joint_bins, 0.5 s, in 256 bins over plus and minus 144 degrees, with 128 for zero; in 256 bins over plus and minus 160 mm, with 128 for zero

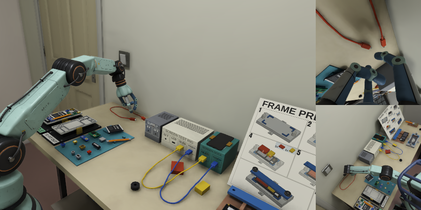R joints -23 45 51 -27 77 92, 629 163 70, 17 -35 -92, 42 -82 39, 36, tips 0 28 102, 21 13 146, -22 12 146. Torso joints 246. Base. Camera -98 -731 565, 68 64 -37, 70 -71 6

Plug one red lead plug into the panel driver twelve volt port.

127 130 127 126 128 131 65 128 128 128 128 128 128 128 128 128 128 128 128 128
